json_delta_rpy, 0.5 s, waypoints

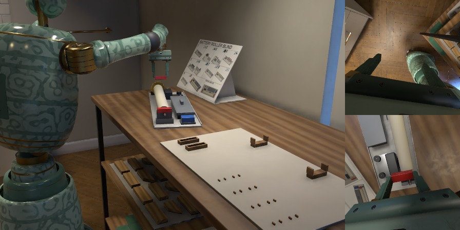R 623 -208 117, -19 -17 -97, -66 75 0, 55. L 361 382 128, 0 0 -100, 0 -100 0, 110. Base. Camera -740 -1270 442, 77 56 -30, 59 -81 -1

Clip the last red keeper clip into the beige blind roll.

{"right": {"position": {"x": -0.3, "y": -0.3, "z": -0.1}, "grip": 0.40}, "left": {"position": {"x": -0.3, "y": -0.5, "z": 0.2}}, "base": {"forward": 21.6, "left": 40.8, "turn_left": 0.0}}
